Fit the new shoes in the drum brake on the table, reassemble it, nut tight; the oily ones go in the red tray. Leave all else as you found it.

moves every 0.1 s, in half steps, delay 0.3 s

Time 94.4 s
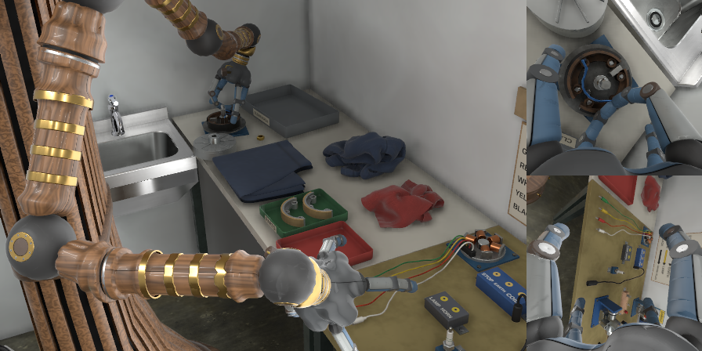C528 R528684476540568561591463482195t500390679i609500679m500609679r391500679e401640464 L449719784461589478417455467000t500508661i616500677m500492662r384500677e448629703

L493442469504494499500t500492493m500513489
L488452443508490498500
L486466429511488495500
L485482421516488491500
L483496413518486489500
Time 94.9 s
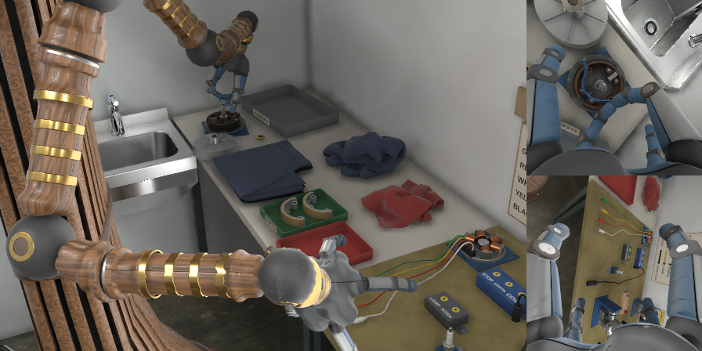C528 R528684476540568561591463482195t500390679i609500679m500609679r391500679e401640464 L448705776464591481418459460000t500508662i616500677m500492662r384500677e447638691

L480504404516484489500
L481512397512482490500
L483536407502482499500
L485564427490484507500
L494576456486490508500
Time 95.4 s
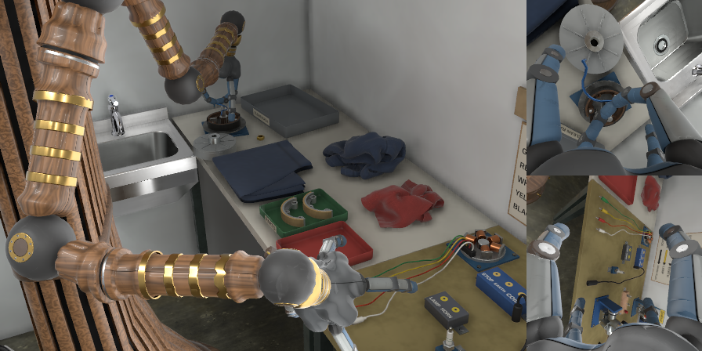C528 R528684476540568561591463482195t500390679i609500679m500609679r391500679e401640464 L445705754474596492421473445000t500508661i616500677m500492662r384500677e430654662

L497574482489496505500
L499554496494498502500
L498532499
L498514499500500500500
hold
